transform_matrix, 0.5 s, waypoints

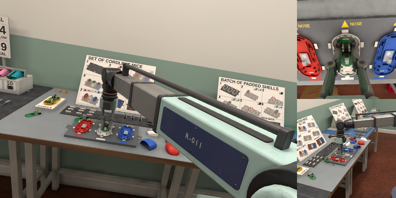R 439 -626 834, 0 0 -100, -100 -1 0, 20. Camera 290 207 1275, -2 -94 -33, -99 -3 16
matrix: 0.010 -1.000 0.002 0.439 -1.000 -0.010 0.003 -0.626 -0.003 -0.002 -1.000 0.834; gripper: 0.020

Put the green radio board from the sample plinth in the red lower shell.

matrix: 0.010 -1.000 0.002 0.474 -1.000 -0.010 0.002 -0.632 -0.002 -0.002 -1.000 0.869; gripper: 0.027
